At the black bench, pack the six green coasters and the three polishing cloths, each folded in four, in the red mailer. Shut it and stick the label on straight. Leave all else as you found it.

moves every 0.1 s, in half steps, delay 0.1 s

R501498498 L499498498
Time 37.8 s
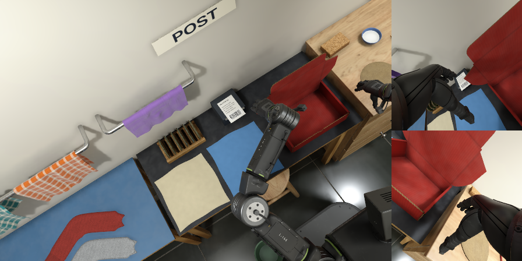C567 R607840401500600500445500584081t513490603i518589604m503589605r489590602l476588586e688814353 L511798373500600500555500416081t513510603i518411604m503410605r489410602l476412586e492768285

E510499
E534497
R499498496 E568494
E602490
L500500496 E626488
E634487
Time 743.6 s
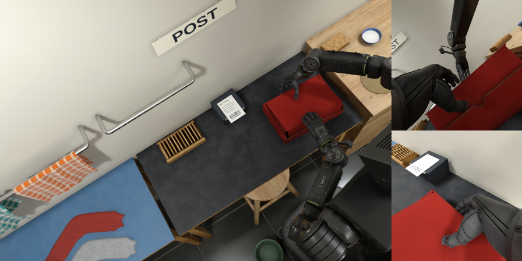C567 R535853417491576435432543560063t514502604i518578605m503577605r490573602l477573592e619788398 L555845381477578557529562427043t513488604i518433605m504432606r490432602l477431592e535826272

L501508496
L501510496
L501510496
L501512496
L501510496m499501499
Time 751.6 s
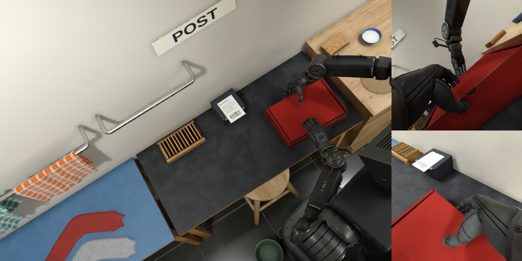C567 R539854410490576436432542560066t513502604i518580604m503580605r490578602l477577591e626788397 L556854378477579557529562427045t513491604i518433605m503433605r490432602l477431592e537826269

Ri500491501m500495500 Lt500494500
Ri500491502m500494501 Lt500493500
Ri500490502
Lt499492500
Ri500490501m500494500
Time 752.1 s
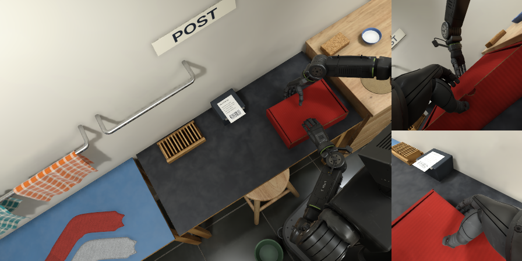C567 R539854410490576436432542560065t513502604i518579606m503579606r490578602l477577591e626788397 L556854378477579557529562427044t513491605i518433605m503433605r490432602l477431592e537826269

L498498499t499492500
R501496496i500490500 L498486493503498497500t499492500
R500490497i500489500 L498472487505496494500t499491500
R499484502 L499454480509494492500e496502483
R499478504t500501500i500491500m500496499r500499500l501499501 L500444476512492489500t500496499i500501500r500502500l500502500e497502479
R500476503503500500500m500498499 L494446476514488483500t500497499i500500499r500501500l500501500e500502479
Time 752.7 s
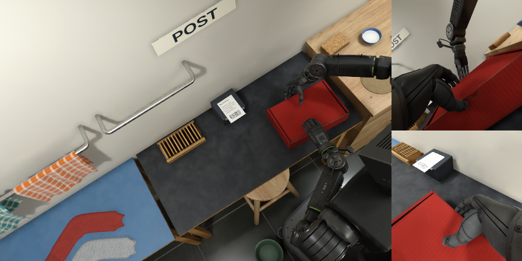C567 R539852410491576436432543560059t513502604i518573606m503574606r490578602l477577591e626788398 L556849376478578559533563429042t512488605i518433605m503433605r490432602l477431592e537826267

R503474503t500502500i500496500m500501500r500498500l500499501 L486456480515486476500t500501500i500499500
R503474503506502500500i500504500m500503500l500501500 L478464486518482470500t500502500i500499500l500499500
R505474504505502497500t500502500i500506500m500501500r500498500l499500500 L474470491519480466500
R504474501507504498500 L470474492517478465500i500501500
R507474501505502497500t500502500i500501499r500497500l500498500 L464476495517478465500
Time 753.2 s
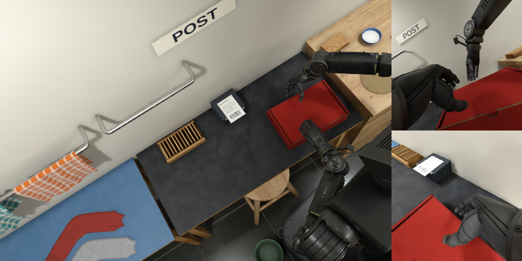C567 R540847411491578438433541562057t513504604i518572606m503574605r490575602l477576591e628785399 L552840373486574566554561442042t512488604i518433605m503433605r490433602l476431592e537827263

R507476501507502498500t500506500i500497500m500499500r500498500 L463478497519478463500
R507476501505502497500t500503500i500498500m500498500r500498500l500498500 L462478498520478465500t500499500l500501500
R507478501507502498500t500505500i500497500 L459482499519478463500
R509480502505504497500t500501500i500499500m500498500r500497500l500498500 L459484499517478465500e506500500
R510484504507504498500t500504500i500498500m500499500 L459490499517478465500
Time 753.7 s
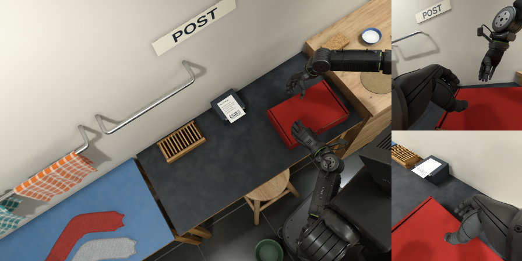C567 R541842412491581442435539565049t513509604i518570605m503572605r490572602l477573591e631782400 L544836373495568573577549460041t512487604i518434605m503433605r490433602l476432592e540827260

R511488502505502497500t500501500i500499500m500498500l500498500 L459494499517478465500
R511490502507502498500t500503500i500498500m500499500r500499500 L457496497514480462500m500501500
R514492502505502497500t500508500i500495500m500498500r500498500l500498500 L459498496511482459500
R517492502507502498500t500500501i500499500m500500501 L457500495508486460500
R520494501505502497500t500504500i500497500m500498500r500497500l500498500 L454504495507486458500t500499500r500501500
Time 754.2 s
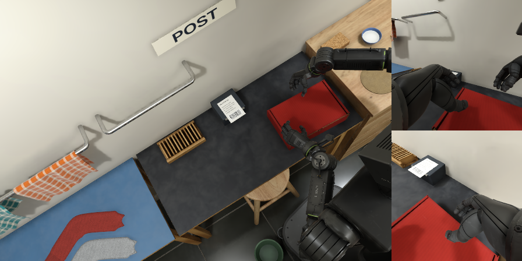C567 R544840414491584446438538568041t513515604i518566605m503570605r490569602l477570591e633780400 L536835374502560580593528477040t512487604i518434605m503434605r490433602l476432592e542827260

R521494500507502498500t500497500i500501500m500497500 L451504495507486458500t501500500i500501500
R523496501505504497500t500499500i500499500r500498500l500498500 L451504495508486457500e486500501
R526496501507502498500t500499500m500497500 L451506495508486457500e469500502
R528494501505502497500t500501500i500498500r500498500l500498500 L451506495507488458500t500499500e452498503
R527494499505502497500t500503500m500499500 L450508494507488458500t499500500e444498504
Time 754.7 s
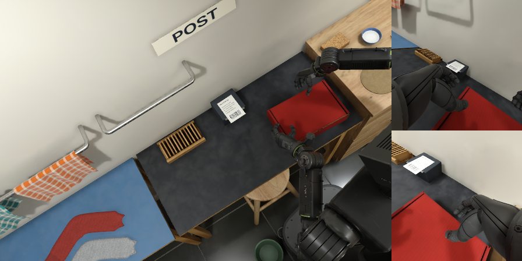C567 R549840415492586450440535571040t513513605i518565605m503566605r490566602l477567591e638778400 L526836374512553584599497487040t513487604i518434605m503434605r490434602l476432592e540827260

R528494501507504495500t500509499i500496500m500498500r500498500l500498500 L450508494505488457500e441496504
R528496498508502497500t500502500i500499500m500499500 L451510495505486457500e439494503
R530496499507502498500t500507499i500495500m500497500r500498500l500498500 L450508496505486457500t500499500l500501500e441492504
R527498499507502498500t500498500i500499500 L452510498507486458500t500499500e453492502
R526498501505504497500t500499500i500499500m500498500r500498500l500498500 L452512498508488457500t501500500
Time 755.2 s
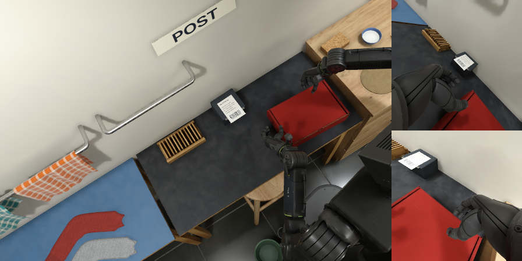C567 R555839415493589455442533574029t513520604i518560605m503564605r490563602l477565591e643776399 L515838373520544587594466496039t512486604i518435605m503434605r490434602l476433592e527826260

R523498498505504497500m500498500 L453512499508488457500t500501500
R521496500505502497500t500501500i500499500m500497500r499498500l500498500 L453512499505488457500t500499500
R518498500507502498500t500503500i500498500m500499500r499498500l500498500 L453512499503492457500t500499500i500501500m500501500
R517498499508502497500t501509498i500494499m500498499r500497500l500497500 L450516499500496455500
R516500500508504497500t500501500i500499500m500499500r500497500 L449518498500500455500
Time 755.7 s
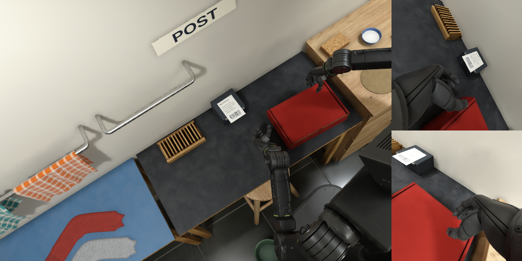C567 R560839416494591459444531577027t513520604i518559605m503561605r489561602l477562591e647773398 L505840374525533591578438501038t513486604i518435605m503435605r490434602l476433592e522825261

R514500499507504495500t500506499i500496499m500497500r500497500l500497500 L449522498500500455500r500501500
R514500499505502497500t499497501i500500501m500499500 L449524498498500456500
R513500498507502498500t500499500i500499500r500497500l500497500 L450524499500500455500e451482511
R513500498508502497500t501508498i500495499m500498499 L452528501500500455500e453480515
R511502499508504497500t500502501i500497500m500496501r500497500l500497500 L452528503500500455500
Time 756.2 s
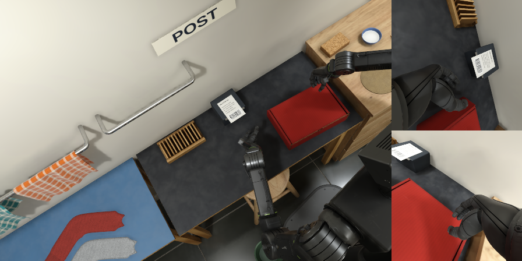C567 R563839416495593464446528580021t513523604i517556605m504558605r489556602l476558591e649772397 L494845375535523591552415502038t513486604i518435605m503435605r490435602l476433592e512822262

R511502499508504497500 L457530507498500456500
R511500499507504498500t499499502i500499501m500496501r500497500l501497500 L460528513498500456500
R514500499508502497500t500504499i500497499m500498499 L466528518498498456500
R514498499508502497500t501512496i500493498m500496498r500498500l500498500 L472528526498498459500
R514498499508502497500t500503499i500499500m500499500 L480526535499498465500
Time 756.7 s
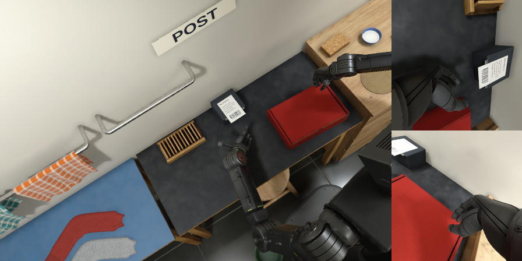C567 R565840417496595469449525582013t513527605i517552605m504553605r489553602l477554592e651771396 L486851377540513591524403503038t513486604i518435605m503435605r490435602l476433592e505818268

R513498501507504498500t500505499i500498500m500498500r500498500l500499500 L489522543499500470500
R511498499505504497500t499494502i500503501m500501501 L493518542500500479500
R508498499505502497500t500503499i500497499m500498499r500499500 L498512533499498486500
Rt500496501i500501500m500499500 L500508518499498492500
Rt500503500i500499500
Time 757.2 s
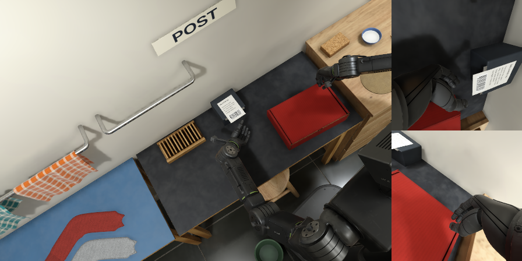C567 R568840417498597474452521585005t513532603i518548604m504551605r489550602l477553591e652770396 L484856386541504591502400503038t513486604i518435605m503435605r490435602l476433592e504814282

R500498497t501508497i500497499m500498499
Rt501512496i500494498m500497499
Rt499494502i500502501m500500501
Rt499491503
hold
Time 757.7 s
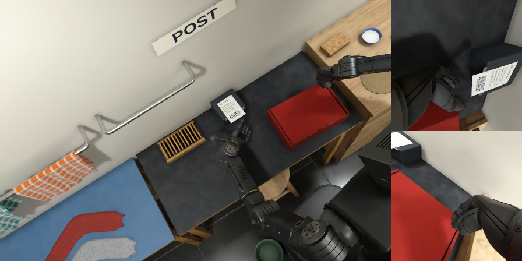C567 R568840417498597475451521585002t513534603i518548605m504549605r489550602l477553591e652770396 L484856387541504591501400503038t513486604i518435605m503435605r490435602l476433592e504813284

Lr500501500l501502500
L497498500t500495500i500502500m500501500
L496498505t500498500m500502500r500502500l500502500
L493498508t500496499i500502500m500501500
L492498509t500501500m500501500
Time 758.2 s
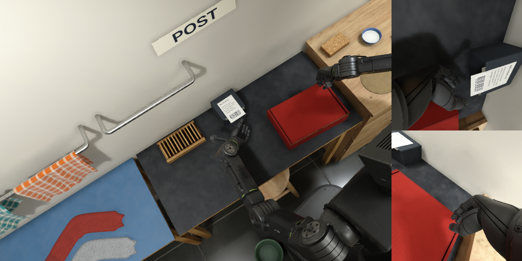C567 R568840417498597475451521585008t512529604i518550605m504550605r489550602l477553591e652770396 L483856388541503591501400503033t513483604i518437605m504437605r490437602l477435592e504813285

L492498509t500501500m500500501r500501500l500501500
L492498509t500495500i500502500m500501500
L492498509t500499500i500501500m500501500l500501500
L492498509t500494499i500504499m500502499r500502500l500502500
L492496509t500501500i500499500m499500500
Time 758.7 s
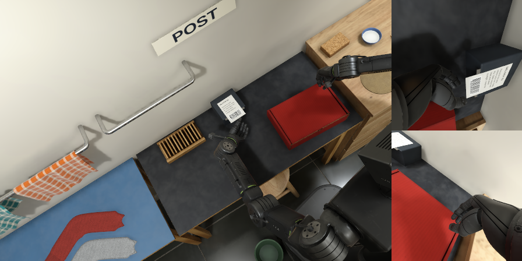C567 R568840417498597475451521585008t512529604i518550605m504550605r489550602l477553591e652770396 L482856390541504591501400503029t513480604i518439605m504437605r490438602l477436592e503811288

L493498508t500495499i500502500m500501500
L492498509t500502501i500499501l500501500
L492498509t500500501r500502500l500502500
L492498509t501491498i500505499m500503499
L492498509t500498500i500504500m500503500r500503500l500503500
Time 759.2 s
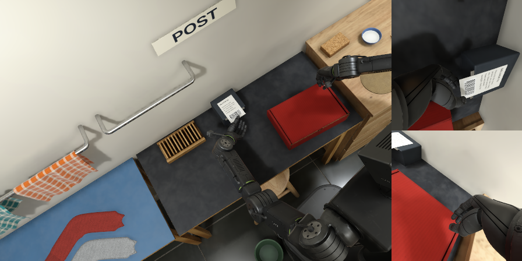C567 R568840417498597475451521585008t512529604i518550605m504550605r489550602l477553591e652770396 L480856393541503591501400503027t513479605i518440606m503439605r490441602l476439592e502808292

L494498510i500503500m500504500
L495498509t500499500i500501500m500500501r500503500l500503500
L493498508t499501500i500501500m500501500
L496498505t500497500i500502500
Lt501490497i500506498m500503499
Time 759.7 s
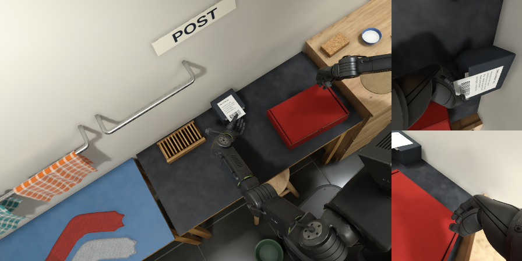C567 R568840418498597475451521585008t512529604i518550605m504550605r489550602l477553591e652770396 L478856395541503591501400503019t513475604i517444605m503442605r490444602l476443592e501805297

Lt500499500i500501500m500501500
L500498497t499505501i500498501m500501501
Li500497501
Lm500501500
Lt500498500i500504500m500504500r499503500l501504500
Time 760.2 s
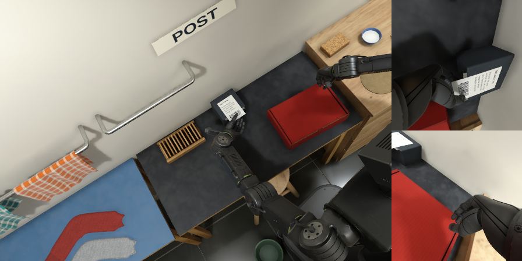C567 R568840417498597475451521585008t512529604i518550605m504550605r489550602l477553591e652770396 L478856396541504591501400503019t512476604i518445605m503444606r490445602l476443592e501804298

Lt500498500i500501500m500501500r499505500l501505500
Lt501492498i500504499m500502499r500504500l500504500
Lt500498500i500503500m500503500
Lt500497499i500502499m500502499
Lt501491497i500505498m500503499
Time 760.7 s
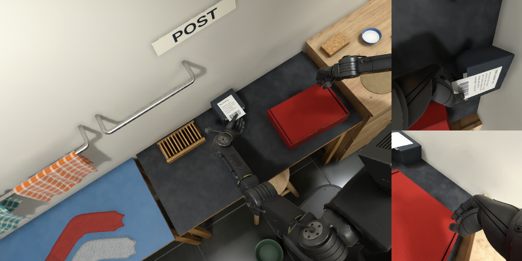C567 R568840417498597475451521585008t512529604i518550605m504550605r489550602l477553591e652770396 L478856396541504591501400503010t513471604i517449605m503448605r490449602l477448592e501804298

Lt500501500i500501500m500501500
Lt500496499i500503500m500502500
Lt501490496i500506498m500503499r500505500l500505500
Lt502485494i500508497m500504498r500501500l501500500
Lt501492497i500503499m500502499r500504500l500504500
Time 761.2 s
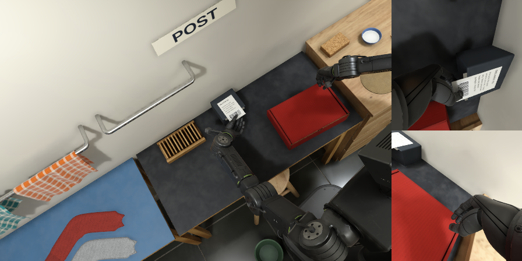C567 R568840417498597475451521585008t512529604i518550605m504550605r489550602l477553591e652770396 L478856396541504591501400503000t513465602i518455603m504452604r490452602l476450592e501804298

Lt501489496i499504499m500502500
Lt501489495i499505498m500501500l500503500
Lt501487495i500506498m500502500r500502500l501502500
Li500507498m500502500r500502500l500502500
Lr500502500l500502500
Lt502486494i499507497m500503499r500502500l500502500
Li499508497r500502500
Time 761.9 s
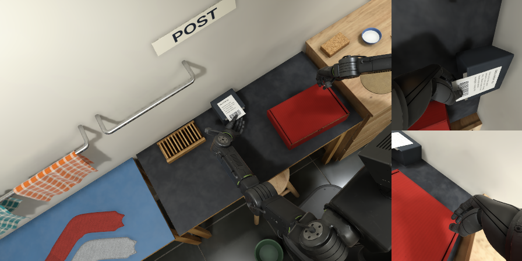C567 R568840417498597475451521585008t512529604i518550605m504550605r489550602l477553591e652770396 L478856396541504591501400503000t513464602i518456604m503454604r490456602l477454592e501804298

Lt502485494l500501500
hold
Ll500501500
Lt502485493
hold
L503498497
L504496495
L502494494
L504492493i500509496m500503499r500501500
L505490491
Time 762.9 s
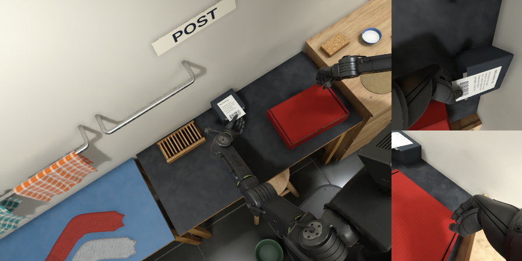C567 R568840418498597475451521585008t512529604i518550605m504550605r489550602l477553591e652770396 L478856396541504591501400504000t513463602i517456605m503454604r490458602l477457592e501805297

L506488490
L506490490
L504490490
L502490491
L504490493
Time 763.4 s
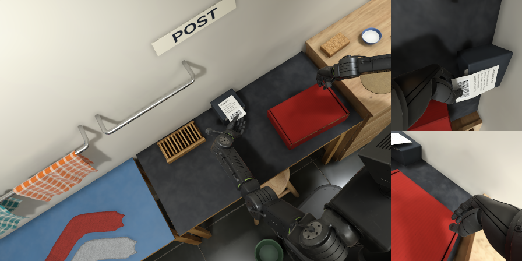C567 R568840417498597475451521585008t512529604i518550605m504550605r489550602l477553591e652770396 L479854395541504591501400504000t514463602i518455605m503454604r490459602l477457592e501807294

L504490493
L505490491
L504490490
L504490490
L504492490
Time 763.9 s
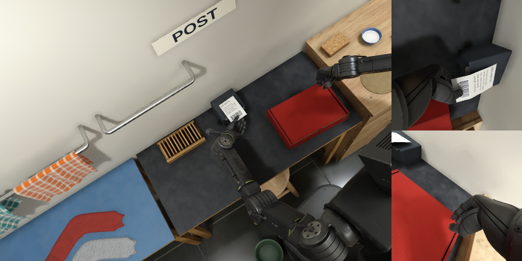C567 R568840417498597475451521585008t512529604i518550605m504550605r489550602l477553591e652770396 L479852393541504591501400504000t513463602i518455605m503454604r490459602l477457592e501808291

L505492491
L504492493
L504490493t501486494i499511495m501505498
L504490493
L504492493
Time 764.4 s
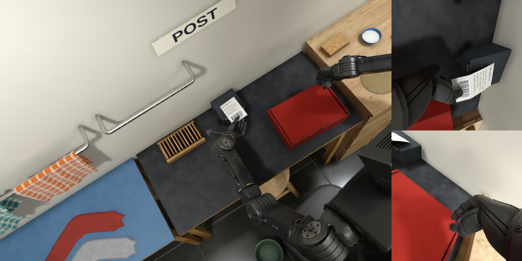C567 R568840417498597475451521585008t512529604i518550605m504550605r489550602l477553591e652770396 L480851392541504591501400504000t513463602i518455605m503454604r490459602l477457592e501810289

L502494494
L502496494
L501496496
hold
hold
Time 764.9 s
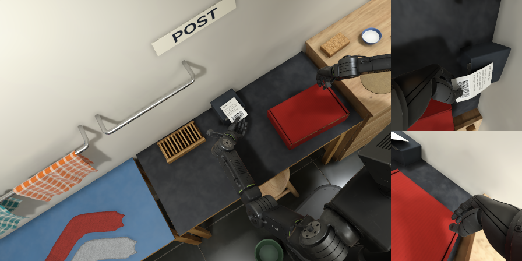C567 R568840417498597475451521585008t512529604i518550605m504550605r489550602l477553591e652770396 L481850391541504591501400504000t513463603i517455605m504455605r490459602l477457592e502810288

L504488490
L507476485
L512462476
L518454473
L519458469e494512458
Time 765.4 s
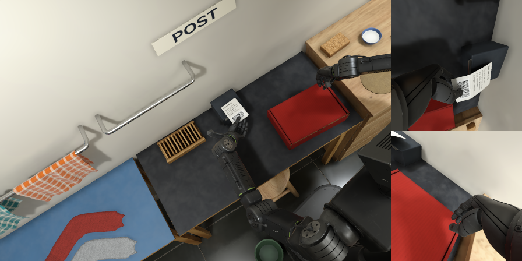C567 R568840417498597475451521585008t512529604i518550605m504550605r489550602l477553591e652770396 L482846389541504591501400504000t513463603i517455605m504454605r490459602l477457592e501812284

L522466469
L526476473
L534482476500502500500
L541486480502504501500
L550488482
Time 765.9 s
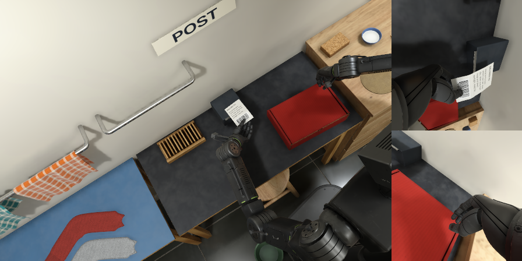C567 R568840417498597475451521585008t512529604i518550605m504550605r489550602l477553591e652771396 L488840383541504591502400504000t513463603i517455605m504454605r490459602l477457592e501815276

L557488489
L562490493501504498500
L566490497
L571492498
L574492500500502500500
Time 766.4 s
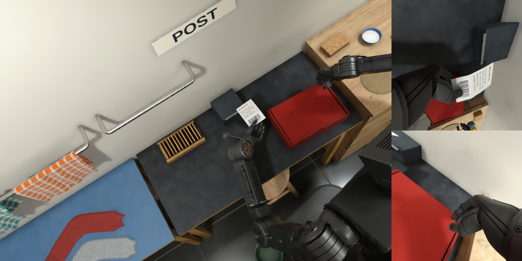C567 R568840417498597475451521585008t512529604i518550605m504550605r489550602l477553591e652771396 L500837382543504590502400503000t513463603i517455605m504454605r490459602l477457592e506818272

L575492502
L574494503500504500500
L574494503
L570496502501504498500
L568496501
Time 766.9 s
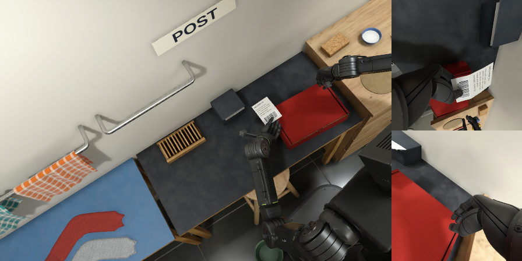C567 R568840417498597475451521585008t512529604i518550605m504550605r489550602l477553591e652771396 L516836383545504589502400504000t513463603i517455605m504454605r490459602l477457592e513821271

L565498501
L562500501500502500500e524506503
L564500503
L561502503500504500500
L561504503
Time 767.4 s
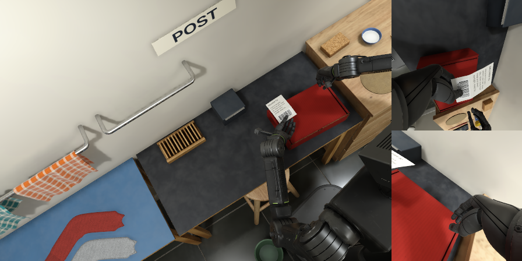C567 R568840417498597475451521585008t512529604i518550605m504550605r489550602l477553591e652771396 L531836383546504589502400503000t513463603i517455605m504454605r490459602l477457592e519823271

L561504506
L561504506500502500500
L561504506
L561506506500502500500
L560506507500502500500
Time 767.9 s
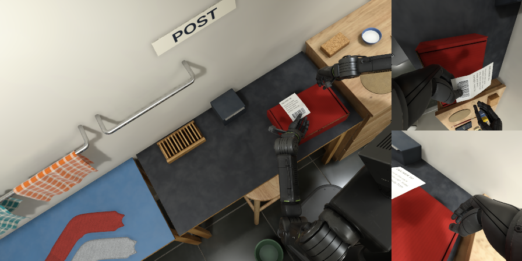C567 R568840417498597475451521585008t512529604i518550605m504550605r489550602l477553591e652771396 L544837385547504588502400503000t513463603i517455605m504454605r490459602l477457592e527824273

L556506506
L549504505500502500500
L541504501e518502507
L531502501e510500506
hold
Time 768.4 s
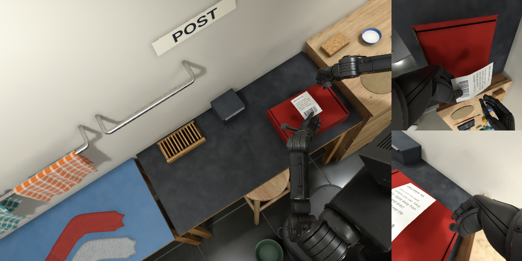C567 R568840417498597475451521585008t512529604i518550605m504550605r489550602l477553591e652771396 L555839386548504587502400503000t513463603i517455605m504454605r490459602l477457592e534825275

L507498498
hold
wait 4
L500500497
L501502498497500500500e488498508
L500504500492500501500t502487495i499512495l500501500
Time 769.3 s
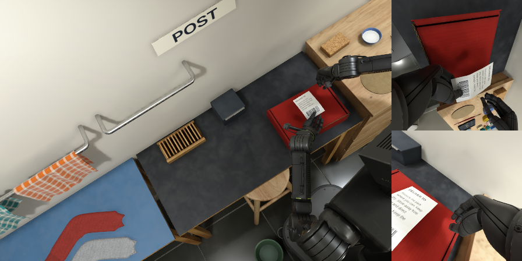C567 R568840417498597475451521585008t512529604i518550605m504550605r489550602l477553591e652771396 L557839387548504587502400503000t513463603i517455605m504454605r490459602l477457592e534825275

L500504500487502499500
L497504500486502501500
L499506502484502500500e482492524
L499506502484502500500t502486494m500505498r500501500l500501500
L499506502484502500500e474488527
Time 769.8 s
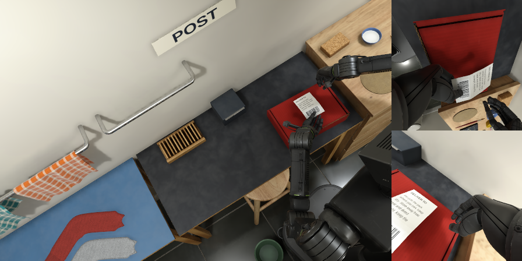C567 R568840418498597475451521585008t512529604i518550605m504550605r489550602l477553591e652771396 L557841387549511586502401512000t513463603i517456605m504455605r490459602l477458592e532824278

L499506502483502501500e474488527
L499506502483502501500e472486529
L499506502483502501500e475488529
L498508499484502500500e476486527
L498510499486500498500e479488521
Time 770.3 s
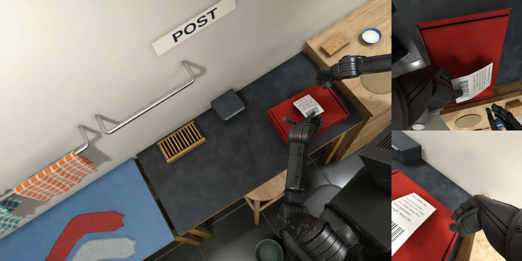C567 R568840417498597475451521585008t512529604i518550605m504550605r489550602l477553591e652771396 L556843388550522584503403524000t513463603i517456605m504455605r490460602l476458592e526822284

L498512499e481490516
L500514497e485494508
L500512497
L500512497
L500508497
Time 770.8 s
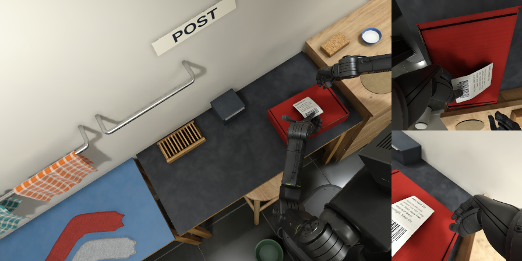C567 R568840417498597475451521585008t512529604i518550605m504550605r489550602l477553591e652771396 L556846388550527582502405530000t513463603i517456605m504455605r490460602l476458592e523820286

L500506497
hold
L500500497
hold
hold
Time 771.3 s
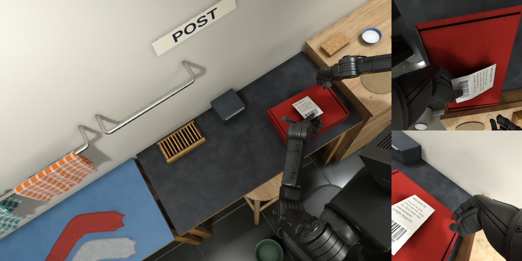C567 R568840417498597475451521585008t512529604i518550605m504550605r489550602l477553591e652771396 L556847388550527582502405530000t513463603i517456605m504455605r490460602l476458592e523820286

hold
R494500492501500498500
R485500487501502496500
R475500481501502493500
R469500478501502490500
R464502474501500490500
R463502473502500489500e453522512
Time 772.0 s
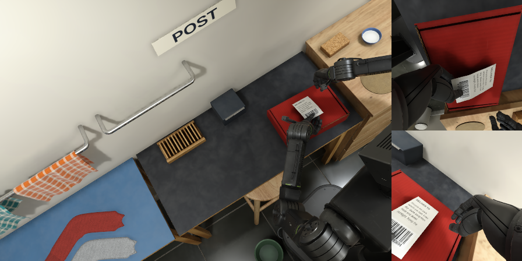C567 R565840415502597475453523585008t512529604i518550605m504550605r489550602l477553591e648773397 L556847388550527582502405530000t513463603i517456605m504455605r490460602l476458592e523820286

R460502473502502489500
R461502474501502487500
R461504474501502490500
R464506474499500492500e450516509
R464512477500500494500e454508510
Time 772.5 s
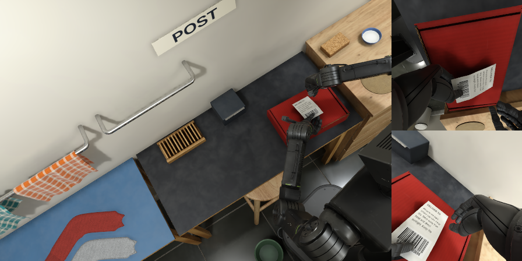C567 R557841410510596475456526586008t512529604i518550605m504550605r489550602l477553591e638779399 L556847388550527582502405530000t513463603i517456605m504455605r490460602l476458592e523820286

R467516480e458506509
R470520482501500498500
R475520483
R481520486
R485514490
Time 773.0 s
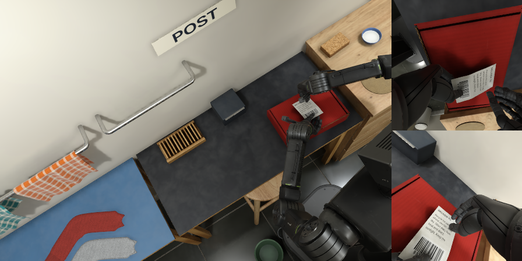C567 R550845406513596476456527586008t512529604i518550605m504550605r489550602l477553591e629781400 L556847388550527582502405530000t513463603i517456605m504455605r490460602l476458592e523820286

R491508492
hold
hold
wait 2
R501500498
R501504498
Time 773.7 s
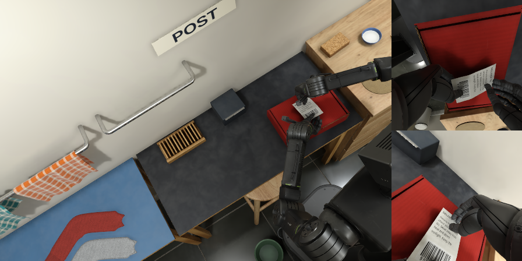C567 R548847405512596476456527586008t512529604i518550605m504550605r489550602l477553591e627783400 L556847388550527582502405530000t513463603i517456605m504455605r490460602l476458592e523820286

R501506498
R500506497
R500506497
R500506497
R500506497
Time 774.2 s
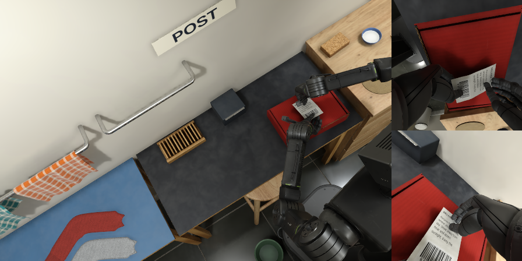C567 R548849405512596476457527586008t512529604i518550605m504550605r489550602l477553591e627783400 L556847388550527582502405530000t513463603i517456605m504455605r490460602l476458592e523820286

R500506497
R500506497
R500506497
R500508497 Lt501486494i500513494
R500508497
